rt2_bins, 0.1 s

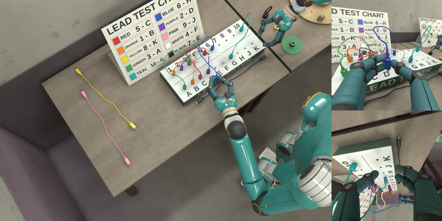R 468 -227 118, 20 47 -86, -92 39 0, 35, tips 0 -27 145, 12 26 147, -12 25 146. L 508 60 127, 80 -58 -15, -59 -81 0, 9, tips 0 16 145, 12 -11 146, -12 -9 147. Base. Camera 320 608 1351, 21 -24 -95, -77 -64 0

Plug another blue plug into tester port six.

0 128 128 128 128 128 128 183 128 128 128 128 128 128 128 128 128 128 128 128 128 128 128 255 128 128 128 128 128 128 128 128 128 126 123 128
